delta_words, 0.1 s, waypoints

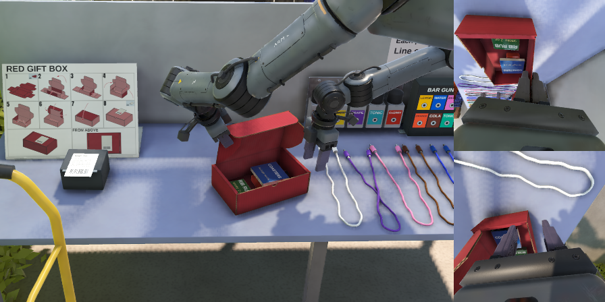R 269 873 1266, -8 100 2, 44 5 -90, 52. L 17 829 1295, 38 84 38, -39 -22 89, 8. Base. Camera 997, 1 56 83, 100 -2 0

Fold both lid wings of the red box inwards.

R right 18 up 26 away 76 tipaway 1 ccw 1 tipleft 10 L right 0 tipaway 0 close 4 B500500500
